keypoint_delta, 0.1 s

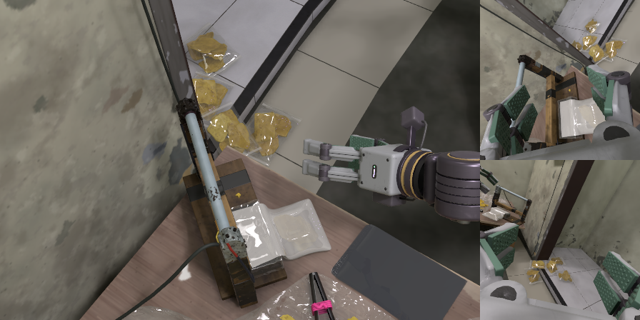R 400 825 1166, -93 7 -35, -35 -12 93, 112. L 47 877 568, -65 50 57, 75 54 39, 84. Camera 1091, -9 84 54, 99 11 0

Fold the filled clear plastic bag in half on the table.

R500500500500500500500500500 L482506509489523463499521471
